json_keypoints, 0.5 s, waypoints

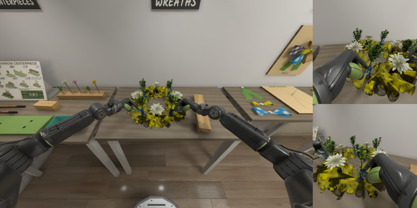R 574 -124 88, 11 70 -70, 93 17 33, 0, tips 14 41 123, 17 53 125, 7 43 69, -9 40 61, -21 39 56. L 577 121 89, 12 -71 -69, -98 3 -19, 0, tips 16 -39 124, 17 -51 125, 7 -44 67, -10 -41 60, -21 -40 55. Base. Camera 107 0 543, 75 0 -66, 0 -100 0
{"right": {"points": [560.0, -208.8, 172.1, 564.3, -126.0, 84.8, 582.9, -122.5, 91.3], "thumb": [14.4, 40.8, 123.4], "index": [16.7, 52.9, 124.6], "middle": [6.6, 43.4, 68.6], "ring": [-9.5, 39.8, 61.3], "little": [-20.6, 39.4, 55.6]}, "left": {"points": [563.1, 206.7, 172.5, 567.3, 121.6, 87.5, 586.9, 121.0, 91.3], "thumb": [16.0, -38.8, 123.9], "index": [16.7, -51.4, 125.0], "middle": [6.6, -43.9, 67.4], "ring": [-9.5, -40.8, 60.2], "little": [-21.4, -40.0, 54.7]}, "base": [0.0, 0.0, 0.000]}

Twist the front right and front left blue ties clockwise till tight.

{"right": {"points": [559.2, -208.5, 171.2, 562.2, -123.0, 86.3, 582.7, -124.7, 87.9], "thumb": [15.5, 44.5, 122.3], "index": [16.8, 49.3, 123.3], "middle": [6.6, 43.9, 65.7], "ring": [-9.4, 40.7, 59.0], "little": [-20.9, 40.5, 53.4]}, "left": {"points": [563.9, 207.2, 172.0, 569.6, 124.1, 85.1, 586.7, 118.4, 93.9], "thumb": [15.6, -42.4, 122.8], "index": [16.8, -49.2, 124.6], "middle": [6.6, -43.9, 68.3], "ring": [-9.6, -41.1, 60.1], "little": [-21.2, -40.5, 54.5]}}
